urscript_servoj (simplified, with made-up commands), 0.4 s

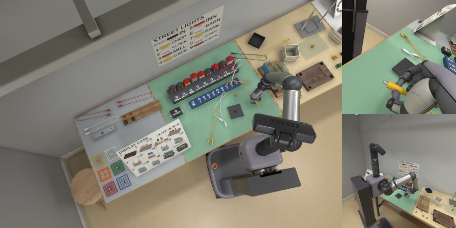R joints 111 17 2 85 18 -64 -121, 382 -168 65, -41 -8 -91, -23 97 2, 1, tips 14 28 89, 16 47 91, 6 37 53, -8 36 47. Torso joints 823. Base. Camera -34 352 1687, 28 3 -96, -21 -97 -9
servoj([1.9448, 0.3022, 0.0428, 1.4826, 0.3073, -1.1212, -2.1089])
rq_move(251)
set_thumb([0.014, 0.028, 0.089])
set_index([0.016, 0.047, 0.091])
set_middle([0.006, 0.037, 0.053])
set_ring([-0.008, 0.036, 0.047])
set_torso([0.823])
set_base([0.000, 0.000, 0.0000])

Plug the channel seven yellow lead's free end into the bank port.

servoj([2.0694, 0.3951, 0.1993, 1.5936, 0.5073, -0.7436, -2.1804])
rq_move(255)
set_thumb([0.017, 0.041, 0.082])
set_index([0.019, 0.035, 0.083])
set_ring([-0.008, 0.037, 0.047])
